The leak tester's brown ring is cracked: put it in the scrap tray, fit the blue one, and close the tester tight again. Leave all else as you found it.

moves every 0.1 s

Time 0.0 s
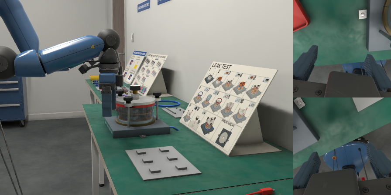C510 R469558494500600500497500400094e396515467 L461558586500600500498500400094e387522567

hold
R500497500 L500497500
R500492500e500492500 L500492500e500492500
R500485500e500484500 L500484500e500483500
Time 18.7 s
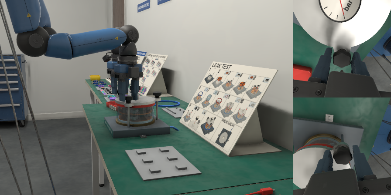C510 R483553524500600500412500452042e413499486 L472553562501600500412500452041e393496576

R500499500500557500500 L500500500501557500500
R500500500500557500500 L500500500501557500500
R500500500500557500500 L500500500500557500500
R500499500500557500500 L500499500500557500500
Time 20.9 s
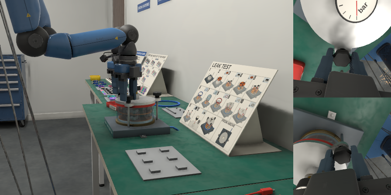C510 R483553524500600500437500422035e413499486 L472553562501600500437500422035e393496576

R501500499500443500500 L500500500500443500500
R501500499500442500500 L500500500500443500500
R501500499500442500500 L500500500500443500500
R501500500500443500500 L500500500499443500500
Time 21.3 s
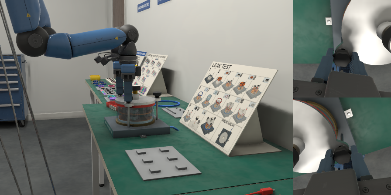C510 R483553524500600500519500402035e413499486 L472553562501600500519500402035e393496576

R502500500500443500500 L500500500499443500500
R502500500500442500500 L500500500499443500500
R501500500500442499500 L500500500499443500500
R501500500500442500500 L500500500499443500500
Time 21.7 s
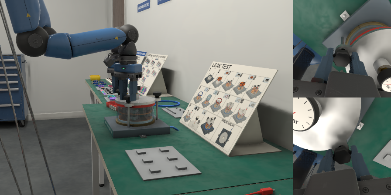C510 R483552523500600500587500451035e412499486 L472553562500600500587500451035e393496576

R501500501500442500500 L500500500499442499500
R501500501501443500500 L500500500499442499500
R501500501501443500500 L500500500499443499500
R500500501500443500500 L500500500500443499500
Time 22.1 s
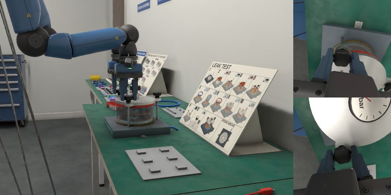C510 R483552523500600500593500536035e413499486 L472553562500600500593500536035e393496576

R500500501500443500500 L500500500500443499500
R500500501501442500500 L500500500500443499500
R500500501501446500510 L500500500500447500510
R500500501500467500507 L500500500500467500506
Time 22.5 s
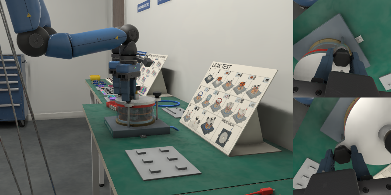C510 R483552524500600500539500592035e413499486 L472552562500600500540500592035e393496576

R499500500500488500500 L500500500500488499500
hold
R500499500501504500500 L500500500500504500500
R500499500500525500500 L500499500500524500500
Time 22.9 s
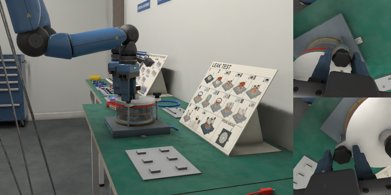C510 R483552524500600500542500591042e413499486 L472553562501600500542500591041e393496576

R500500500500546500500 L500499500500545500500
R500500500500555500500 L500500500501555500500
R500500500500557500500 L500500500501557500500
R500500500500557500500 L500500500500557500500
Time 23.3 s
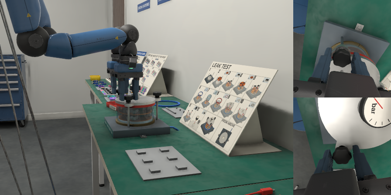C510 R483552524500600500595500531042e413499486 L472553562501600500595499531041e393496576

R500500500500557500500 L500500500500557500500
R499500500500557500500 L500500500500558500500
R499500500500557500500 L500499500500557500500
R500499500500557500500 L500499500501557500500
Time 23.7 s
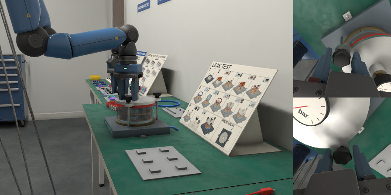C510 R483553524501600500585500447042e412500486 L472552562501600500585499447041e393496576

R500499500500558500500 L500500500501557500500
R500500500500557500500 L500500500500557500500
R500500500500557500500 L500500500500557500500
R500500500500557500500 L499500500501557500500
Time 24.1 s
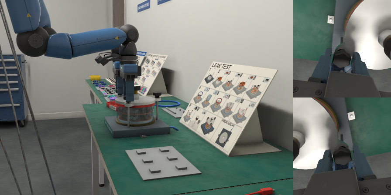C510 R483552524501600500513500401042e413499486 L472553562501600500514500401041e393496576

R500500500500557500500 L499500500501557500500
R500499500500557500500 L500499500500557500500
R500499500500557500500 L500499500500558500500
R500500500500557500500 L500500500501558500500
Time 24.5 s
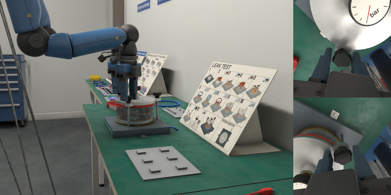C510 R483552524500600500433500426042e413499486 L472552562501600500432500426041e393496576

R500500500500558500500 L500500500501557500500
R500500500500557500500 L500500500500557500500
R500500500500557500500 L500500500500557500500
R499500500500557499500 L500500500501557500500
